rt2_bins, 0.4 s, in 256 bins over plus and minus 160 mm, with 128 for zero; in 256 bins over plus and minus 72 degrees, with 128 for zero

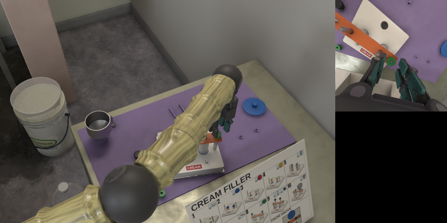R 936 -343 175, 0 0 -100, 97 -25 0, 35. Base. Camera 306 -736 1132, 45 45 -77, 71 -70 0

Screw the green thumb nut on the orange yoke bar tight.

0 128 128 128 128 128 208 176 128 128 128
